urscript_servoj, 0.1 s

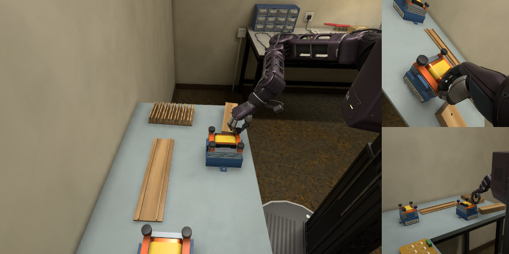R joints 75 33 -100 125 34 -68 71, 417 13 115, 0 0 -100, 85 53 0, 16, tips 11 27 103, 20 56 105, 3 55 105, -8 36 47, -18 35 43. Torso joints 749. Base. Camera 382 652 662, 25 -71 -66, -94 -34 1
servoj([1.3090, 0.5781, -1.7403, 2.1871, 0.5941, -1.1867, 1.2458])
rq_move(204)
set_thumb([0.011, 0.027, 0.103])
set_index([0.020, 0.056, 0.105])
set_middle([0.003, 0.055, 0.105])
set_ring([-0.008, 0.036, 0.047])
set_little([-0.018, 0.035, 0.043])
set_torso([0.749])
set_base([0.000, 0.000, 0.0000])

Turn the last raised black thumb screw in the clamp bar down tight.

servoj([1.3132, 0.5743, -1.7397, 2.1770, 0.6041, -1.1764, 1.2318])
rq_move(200)
set_thumb([0.011, 0.025, 0.104])
set_index([0.020, 0.058, 0.105])
set_middle([0.003, 0.057, 0.105])
set_little([-0.017, 0.034, 0.043])
set_base([0.000, 0.000, 0.0004])
